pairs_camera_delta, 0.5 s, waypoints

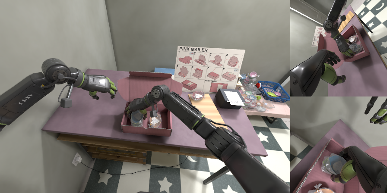R -45 112 701, -4 68 74, -99 -12 7, 61, tips 15 7 124, 21 82 125, 4 83 125, -13 77 122, -27 79 110. L -184 0 582, -8 42 91, -97 16 -16, 50, tips 15 -14 124, 21 -79 126, 4 -79 125, -13 -80 122, -28 -82 109. Base. Head 3 46. Camera 1429, 1 -70 -71

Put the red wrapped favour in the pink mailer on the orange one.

R: position x=+57 y=-33 z=-50 rotation rx=+0.3 ry=+4.4 rz=+4.4 grip=+16 thumb thumb_x=+0 thumb_y=-6 thumb_z=+0 index index_x=+0 index_y=+10 index_z=+0 middle middle_x=+0 middle_y=+10 middle_z=+0 ring ring_x=+0 ring_y=+15 ring_z=+0 little little_x=+0 little_y=+15 little_z=-2 | L: position x=+0 y=+0 z=+0 grip=+1 thumb thumb_x=+0 thumb_y=+0 thumb_z=+0 index index_x=+0 index_y=-1 index_z=+0 middle middle_x=+0 middle_y=-1 middle_z=+0 ring ring_x=+0 ring_y=+1 ring_z=+0 little little_x=+0 little_y=+0 little_z=+0 | base forward=+0 left=+0 turn_left=+0.0
